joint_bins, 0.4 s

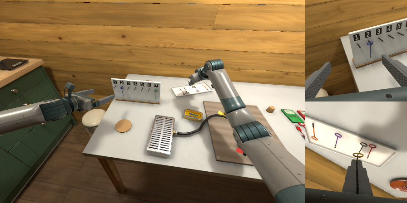R joints 60 11 -30 65 32 -76 -10, 908 -143 90, 61 21 -77, -49 86 -16, 1. L joints 52 77 -68 124 13 -35 -110, 663 369 132, 90 -23 -38, -25 -97 0, 128. Torso joints 639. Base. Camera 139 13 572, 75 10 -66, 14 -99 0

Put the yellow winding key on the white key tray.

134 124 139 103 131 142 137 0 128 128 128 128 128 128 128 255 128 128 128 128
